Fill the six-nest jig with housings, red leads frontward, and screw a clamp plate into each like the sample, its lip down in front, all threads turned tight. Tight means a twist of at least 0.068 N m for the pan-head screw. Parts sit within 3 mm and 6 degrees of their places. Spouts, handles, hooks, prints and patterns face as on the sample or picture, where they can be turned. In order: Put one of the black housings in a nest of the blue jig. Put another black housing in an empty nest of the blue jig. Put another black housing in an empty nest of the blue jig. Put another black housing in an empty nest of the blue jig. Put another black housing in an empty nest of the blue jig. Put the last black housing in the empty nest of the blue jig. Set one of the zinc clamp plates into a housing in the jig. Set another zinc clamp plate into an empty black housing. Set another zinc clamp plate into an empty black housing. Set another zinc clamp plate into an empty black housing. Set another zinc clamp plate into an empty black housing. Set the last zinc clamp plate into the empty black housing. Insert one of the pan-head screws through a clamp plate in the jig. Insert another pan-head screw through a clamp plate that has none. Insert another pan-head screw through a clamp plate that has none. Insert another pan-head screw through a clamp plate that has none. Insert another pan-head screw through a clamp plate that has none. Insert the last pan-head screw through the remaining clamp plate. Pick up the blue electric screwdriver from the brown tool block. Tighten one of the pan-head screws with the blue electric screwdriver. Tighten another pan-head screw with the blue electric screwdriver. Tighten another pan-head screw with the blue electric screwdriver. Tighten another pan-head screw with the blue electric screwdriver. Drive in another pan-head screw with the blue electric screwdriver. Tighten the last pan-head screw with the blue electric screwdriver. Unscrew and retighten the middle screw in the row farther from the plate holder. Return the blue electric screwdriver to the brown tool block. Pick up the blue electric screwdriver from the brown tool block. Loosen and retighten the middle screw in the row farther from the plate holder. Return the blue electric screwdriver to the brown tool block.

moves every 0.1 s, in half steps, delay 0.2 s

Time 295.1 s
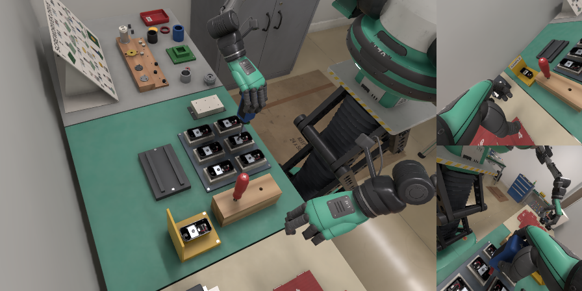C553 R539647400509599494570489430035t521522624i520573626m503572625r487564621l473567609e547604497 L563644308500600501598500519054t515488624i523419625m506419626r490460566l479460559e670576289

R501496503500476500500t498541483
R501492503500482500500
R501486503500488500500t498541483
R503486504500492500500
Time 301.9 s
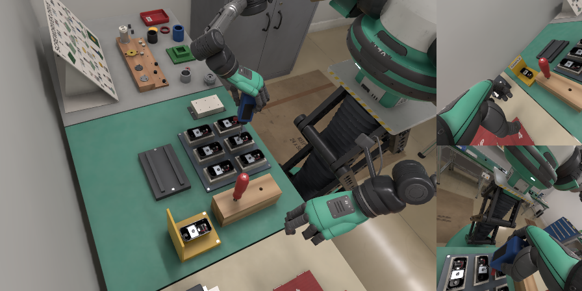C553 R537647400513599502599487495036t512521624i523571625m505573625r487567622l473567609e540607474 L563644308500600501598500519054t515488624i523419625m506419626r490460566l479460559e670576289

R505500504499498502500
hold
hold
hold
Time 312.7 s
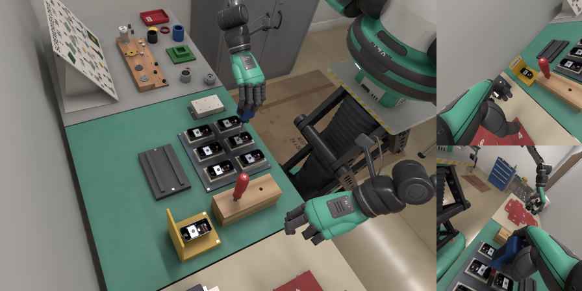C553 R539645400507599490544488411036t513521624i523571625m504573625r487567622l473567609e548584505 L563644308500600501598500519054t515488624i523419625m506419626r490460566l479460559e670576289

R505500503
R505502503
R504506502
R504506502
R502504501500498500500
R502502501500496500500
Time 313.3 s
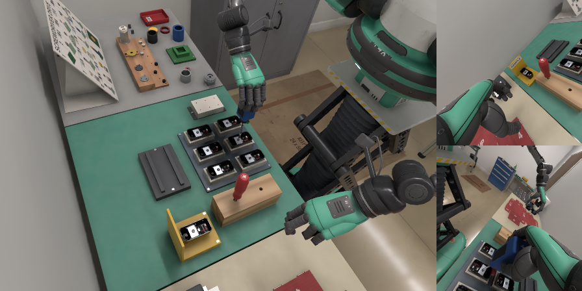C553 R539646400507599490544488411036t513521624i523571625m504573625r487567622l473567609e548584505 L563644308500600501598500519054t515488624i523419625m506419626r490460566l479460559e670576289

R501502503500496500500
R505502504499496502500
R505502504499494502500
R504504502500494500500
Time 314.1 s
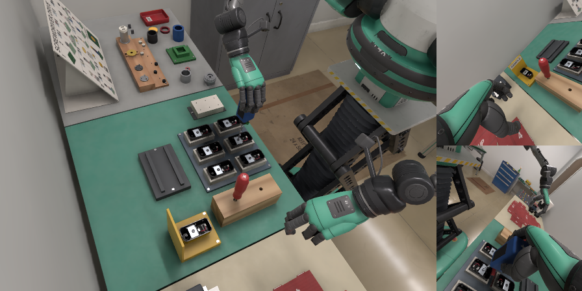C553 R539647400508599490550488414036t512521624i523571625m504573625r487567622l473567609e547585504 L563644308500600501598500519054t515488624i523419625m506419626r490460566l479460559e670576289

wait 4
R502500501500496500500
R502502501500492500500 L504502502
R502504501500488500500
R503504504500486500500
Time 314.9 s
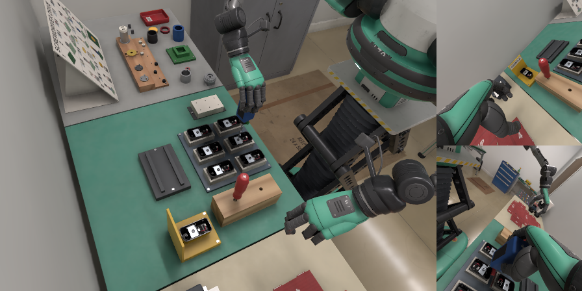C553 R539647400508599491550488414036t512521624i523571625m504573625r487567622l473567609e547585504 L563644309500600501598500519054t515488624i523419625m506419626r490460566l479460559e670576289

R503504504500486500500
R501502503500486500500
R501502503500478500500
R502502501500468500500t502541484m501484495r501497500
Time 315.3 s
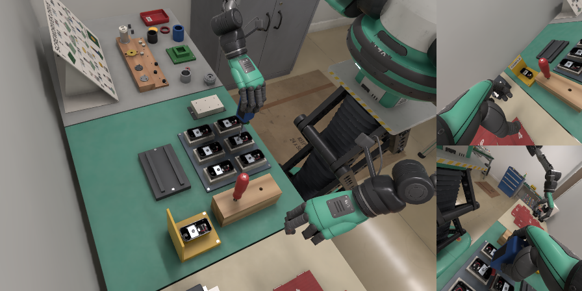C553 R539647400509599491558488419036t513521624i523571625m504573625r487567622l473567609e546585502 L563644309500600501598500519054t515488624i523419625m506419626r490460566l479460559e670576289

R502498501500510500500
hold
R505500504t506541484r502494499
hold
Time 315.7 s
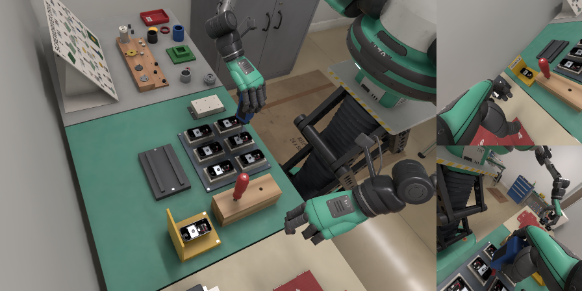C553 R539647400510599492564488424036t510521624i523570625m505574626r487568622l473567609e544586499 L562644308500600501598500519054t515488624i523419625m506419626r490460566l479460559e670576289

hold
Rt510542484r501493498 L502502501
hold
hold
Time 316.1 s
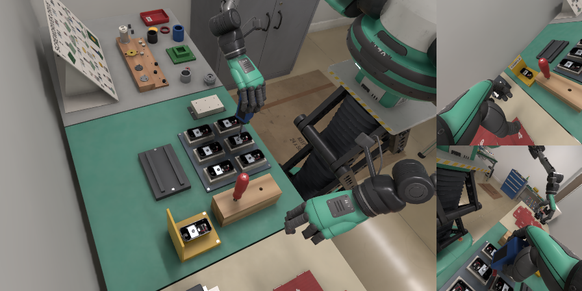C553 R539647400509599492560488421036t508521624i523569625m505574626r487569623l473567609e545586501 L562644309500600501598500519054t515488624i523419625m506419626r490460566l479460559e670576289

hold
R502498501500490500500t511542483
R502498501500478500500
R502498501500470500500
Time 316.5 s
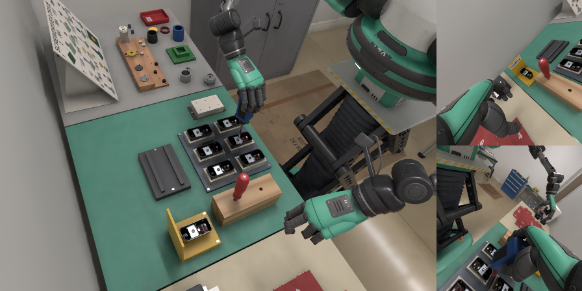C553 R539647401509599492561488422036t509521624i523570625m505574626r487568622l473567609e545586501 L562644309500600501598500519054t515488624i523419625m506419626r490460566l479460559e670576289

R502500501500466500500
R502500501500462500500i497477492r501497500e470504443
R501498503500462500500
R501498503500464500500m500485494r501499500
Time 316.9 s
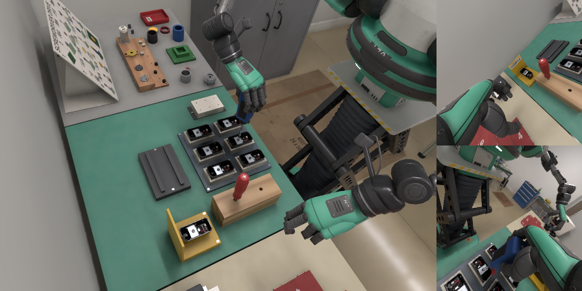C553 R538647400511599494577487438036t513520624i523570625m505572625r487566622l473567609e542587495 L562644309500600501598500519054t515488624i523419625m506419626r490460566l479460559e670576289

R502500501500464500500r501501500
R503500499502462501500
R503500499502464501500t501542483i499475492m500486495
R501500503500478500500
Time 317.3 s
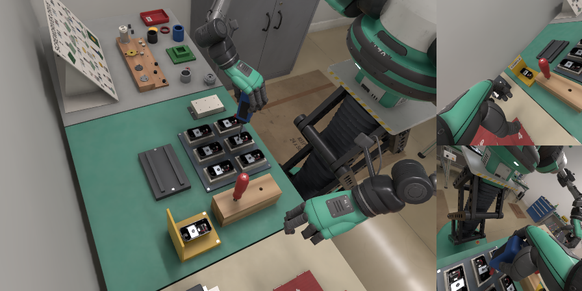C553 R538647401513599497591487462036t518521624i520572625m504572625r487565622l473567609e538587488 L562644309500600501598500519054t515488624i523419625m506419626r490460566l479460559e670576289

R503500504t495540483i500472491
R503500504500496500500
Rt492540483
hold
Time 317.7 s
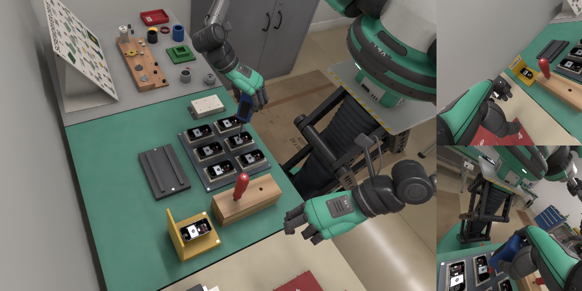C553 R538647400513599499596487473035t521522624i520573626m504571625r487564622l473567609e536588483 L562644309500600501598500519054t515488624i523419625m506419626r490460566l479460559e670576289

Rt491540483
hold
Rt490540483r501501500
hold
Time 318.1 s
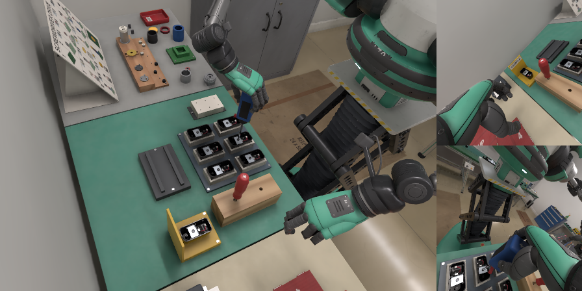C553 R538647400513599499596487474035t520522624i520573626m504572625r487565622l473567609e536588482 L562644309500600501598500519054t515488624i523419625m506419626r490460566l479460559e670576289

Rt490540483r501499500
Rr502496499
hold
R504500502
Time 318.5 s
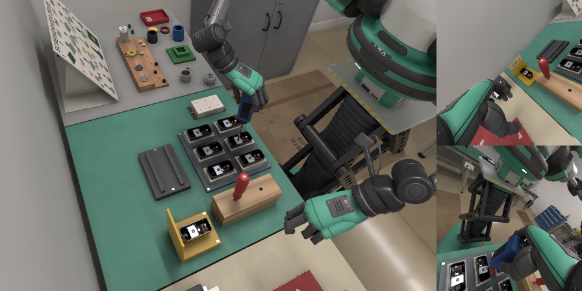C553 R538647401513599499596487474036t515522624i520573626m504573625r486567622l473567609e536588482 L562644309500600501598500519054t515488624i523419625m506419626r490460566l479460559e670576289

R505500503499494502500t493540483i500473491
R505500503499482502500
R502500501500468500500
R501500498500460500500e484502437
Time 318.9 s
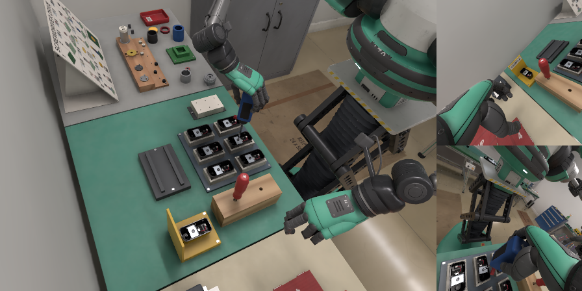C553 R538647401512599499596488476036t513522624i521572626m504573625r486567622l473567609e536588482 L562644309500600501598500519054t515488624i523419625m506419626r490460566l479460559e670576289

R501500498500460500500i499476492
R501500498500460500500
R503500499500460500500
R503500499500460500500e491498440
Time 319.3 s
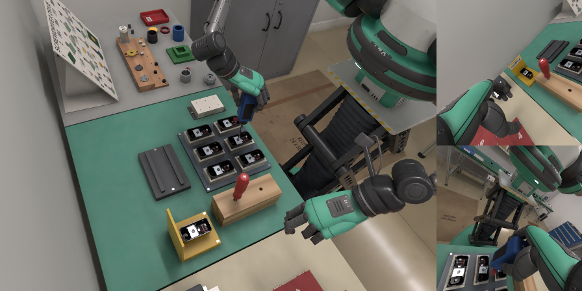C553 R537647401512599502599488502036t510522624i522571625m504573625r486568622l473567609e534588475 L562644309500600501598500519054t515488624i523419625m506419626r490460566l479460559e670576289

R501500498500460500500
R501500498500460500500t499540483
R503500499500460500500
R503500499500460500500e498492445
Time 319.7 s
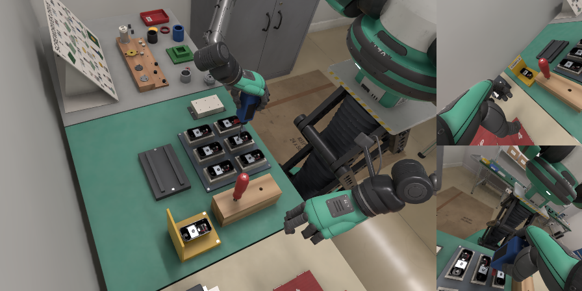C553 R537647400511599506595487529036t510522624i522571625m504574625r486568622l473567609e533587467 L562644309500600501598500519054t515488624i523419625m506419626r490460566l479460559e670576289

R504500500499460502500e497476447
R504500500499460502500t500540484e498472445
R502502501500464500500e500476451
R502502501500476500500
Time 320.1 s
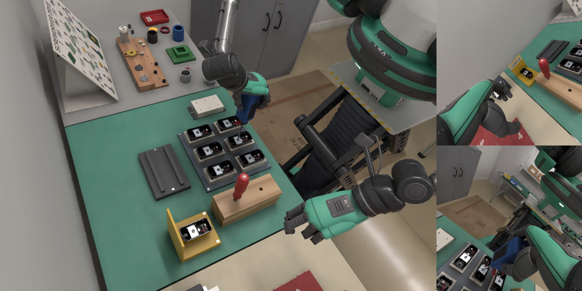C553 R537647400509599508583488555036t509521624i522571625m504573625r487568622l473567609e532585460 L562644309500600501598500519054t515488624i523419625m506419626r490460566l479460559e670576289

hold
Rt501540484
hold
hold
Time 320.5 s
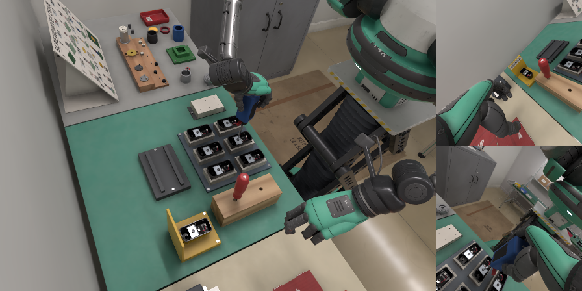C553 R537647400508599510575488565036t509521624i522571625m504573625r487568622l473567609e532581456 L562644309500600501598500519054t515488624i523419625m506419626r490460566l479460559e670576289

hold
Rt502541484
hold
hold
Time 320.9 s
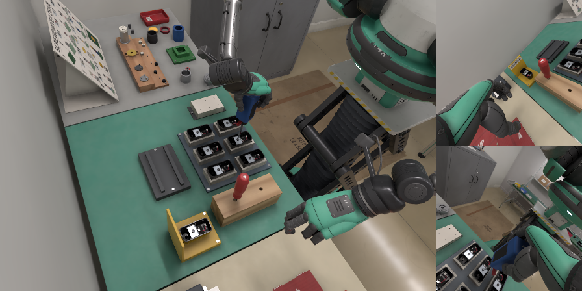C553 R537647400508599510575488565036t509521624i522571625m504573625r487568622l473567609e532581456 L562644309500600501598500519054t515488624i523419625m506419626r490460566l479460559e670576289

R503500504500508500500t503541484e501494485
R503500504500520500500e501486489
R503500504500526500500
R504498502500524500500t506541484i499478493
R504496502500516500500
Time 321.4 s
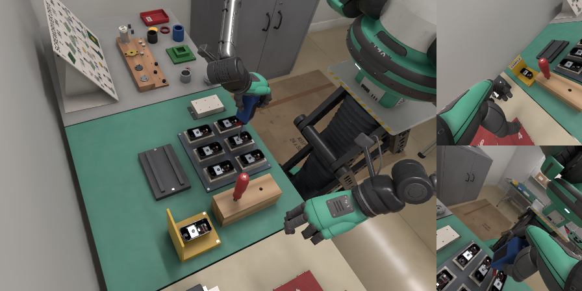C553 R537647400509599509579488560036t508521624i522570625m505573625r487569622l473567609e532579456 L562644309500600501598500519054t515488624i523419625m506419626r490460566l479460559e670576289

R504492502500508500500t509541484
R503490504498504499500
R503490504
Rt509542484r501493498
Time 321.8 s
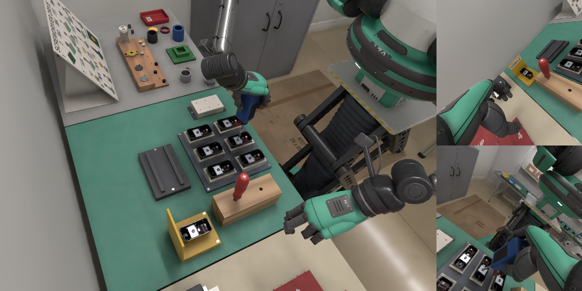C553 R537646400510599508586487549035t507521624i523569625m505573625r487569622l473567609e532578459 L562644309500600501598500519054t515488624i523419625m506419626r490460566l479460559e670576289

hold
hold
R504498500502508501500
R504498500502516501500
